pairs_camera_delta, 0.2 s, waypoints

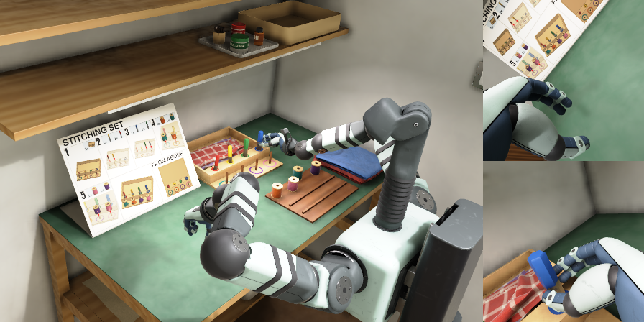R 77 -73 1878, -93 12 34, 24 -47 85, 20, tips 11 22 104, 19 55 105, 5 55 105, -9 37 46. L -109 196 1304, -7 85 51, 74 39 -55, 40, tips 12 -14 104, 20 -66 105, 6 -66 105, -8 -34 56. Base. Camera 976, 7 -85 -51

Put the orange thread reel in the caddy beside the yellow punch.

R: position x=+21 y=-11 z=-18 rotation rx=+0.4 ry=+0.3 rz=-0.4 grip=+3 thumb thumb_x=+0 thumb_y=-2 thumb_z=+0 index index_x=+0 index_y=+2 index_z=+0 middle middle_x=+0 middle_y=+0 middle_z=+0 ring ring_x=+0 ring_y=-1 ring_z=+1 | L: position x=+0 y=+0 z=-1 rotation rx=+0.1 ry=+0.0 rz=+0.0 grip=+1 thumb thumb_x=+0 thumb_y=+0 thumb_z=+0 index index_x=+0 index_y=+0 index_z=+0 middle middle_x=+0 middle_y=+0 middle_z=+0 ring ring_x=+0 ring_y=+0 ring_z=+0 | base forward=+0 left=+0 turn_left=+0.0
